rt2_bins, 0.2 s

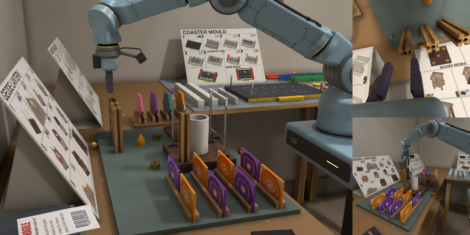R 705 -179 170, 0 0 -100, 3 100 0, 34. Base. Camera 806 905 406, -25 -92 -29, -97 26 0

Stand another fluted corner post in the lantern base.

0 126 130 122 128 128 130 134 128 128 128
